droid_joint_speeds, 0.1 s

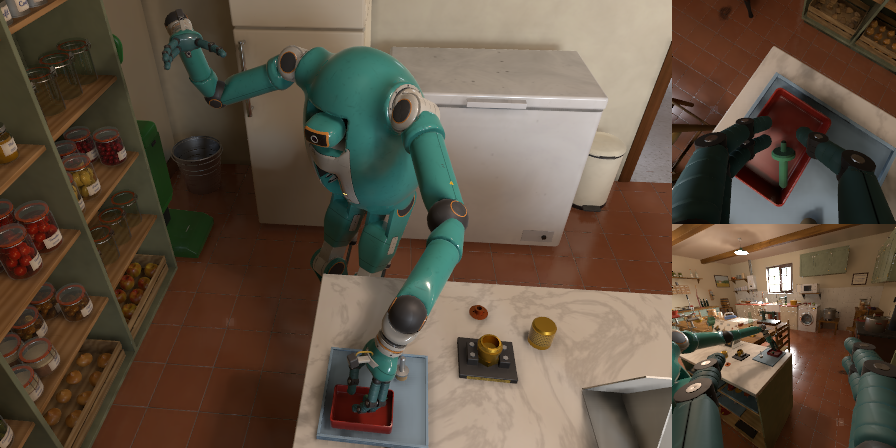R joints 42 55 32 118 -60 76 -104, 383 -231 514, 34 94 -7, 94 -34 1, 126, tips 0 -75 146, 12 74 147, -12 74 147. L joints 47 63 -14 47 -102 71 -131, 574 584 70, 41 -15 -90, -33 -94 0, 26, tips 0 22 145, 12 -21 146, -12 -21 146. Torso joints 470. Base. Camera 1023 1030 1047, -52 -58 -63, -74 68 -2

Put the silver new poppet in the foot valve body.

[0.00, 0.00, 0.00, 0.00, 0.00, 0.00, 0.00, 0.00, 0.000, 0.000, 0.000, 0.000, 0.000, 0.000, 0.000, 0.000, 0.000, -0.04, 0.09, 0.00, 0.16, 0.01, 0.08, 0.16, 0.79, 0.000, 0.000, 0.000, 0.000, 0.000, 0.000, 0.000, 0.000, 0.000, 0.000, 0.000, 0.000, 0.00]
